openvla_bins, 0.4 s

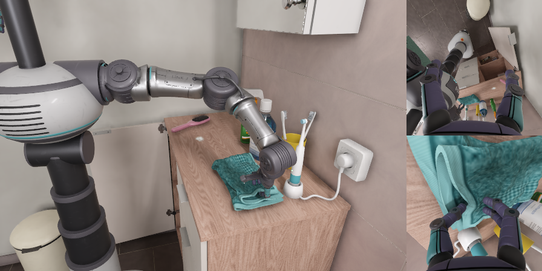R 156 145 692, -4 55 83, -27 -81 52, 22, tips 0 -17 95, 8 17 97, -8 16 96. L -575 -327 760, 1 90 43, 25 -42 87, 83, tips 0 50 96, 8 -49 97, -8 -49 97. Camera 1290, -1 -90 -43

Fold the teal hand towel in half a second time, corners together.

125 125 141 128 128 128 76 128 128 128 128 128 128 128 128 128 128 128 128 128 128 128 255 128 128 128 128 128 128 128 128 128
